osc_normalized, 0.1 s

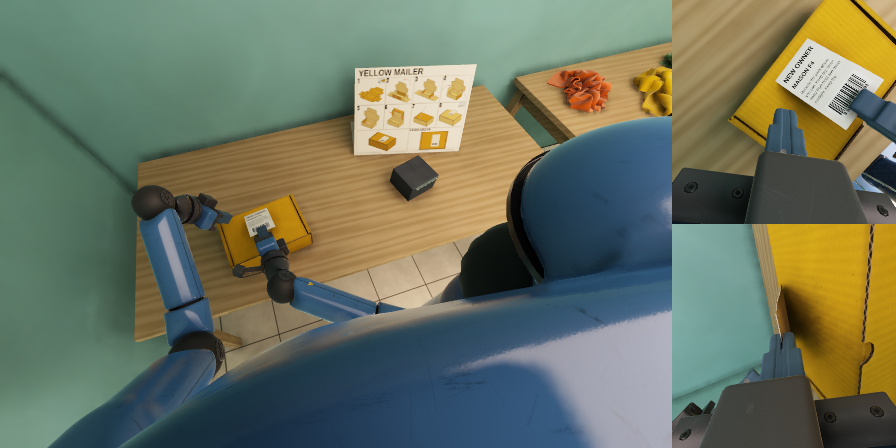R 504 14 123, 93 2 -37, -37 -1 -93, 0. L 568 93 159, 21 -40 -89, -87 -49 2, 0. Base. Camera 89 -28 831, 43 -20 -88, -42 -91 0

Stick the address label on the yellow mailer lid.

[-0.019, 0.000, -0.048, 0.000, 0.000, 0.000, 1.00, 0.008, -0.046, -0.010, 0.000, 0.000, 0.000, 1.00, 0.000, 0.000, 0.000]
